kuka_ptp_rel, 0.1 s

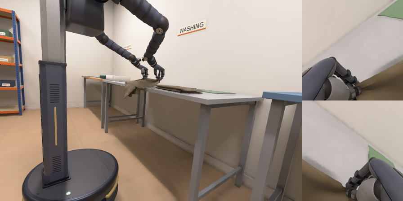R joints 70 13 -107 75 19 -58 102, 640 -14 876, 21 5 -98, 98 -7 21, 0, tips 13 36 124, 21 50 125, 5 52 126, -13 48 122, -28 49 109. L joints 68 40 -102 81 19 -33 85, 657 197 877, 20 -9 -98, -97 8 -21, 0, tips 18 -37 125, 22 -52 126, 5 -51 125, -13 -47 122, -27 -49 110. Torso joints 795. Base. Camera -192 -926 879, 63 76 -16, 77 -63 8

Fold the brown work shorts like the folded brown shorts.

R: PTP_REL {A1 -0.36, A2 -1.02, A3 -0.23, A4 -3.03, A5 0.34, A6 1.94, A7 -0.45}
R: GRIP(0.3)
L: PTP_REL {A1 -0.42, A2 -1.63, A3 -0.14, A4 -3.15, A5 0.33, A6 1.53, A7 -0.24}
SET_torso({t1 -1.0})
